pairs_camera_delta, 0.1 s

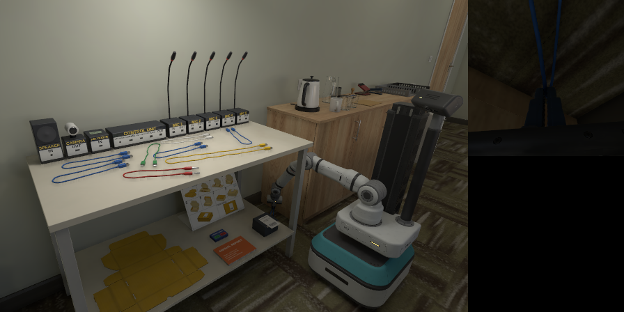R 302 396 2142, 0 74 67, -99 -8 8, 4. Base. Camera 1301, 3 -92 -38

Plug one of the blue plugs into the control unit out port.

position x=+10 y=-33 z=-34 rotation rx=-2.9 ry=-2.1 rz=-0.4 grip=-4 | base forward=+0 left=+0 turn_left=+0.0
